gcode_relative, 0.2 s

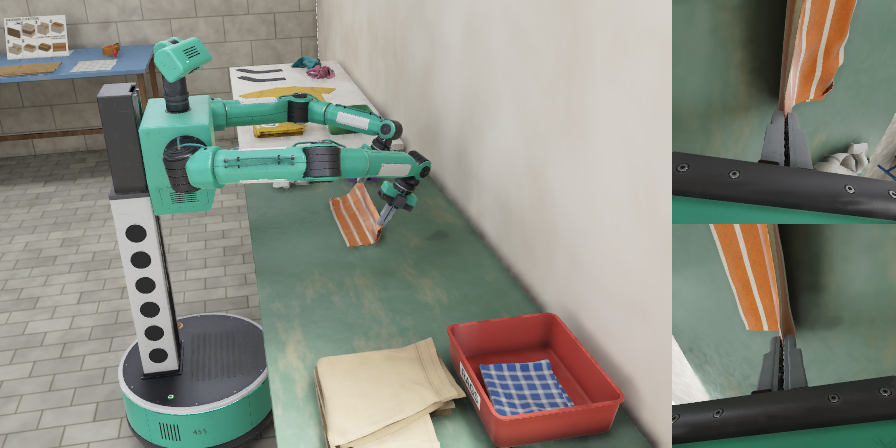R 646 -234 69, -50 0 -87, 87 -2 -50, 2. L 651 114 69, -50 1 -86, -86 2 50, 2. Base. Camera 226 -1994 968, 14 88 -45, 99 -17 -3

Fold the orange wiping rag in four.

T1 G91 G1 X16.7 Y-0.7 Z-16.2 A0.3 B1.3 C-0.1 S0.2
T2 G91 G1 X17.4 Y-0.3 Z-17.0 A0.0 B1.6 C0.0 S0.0
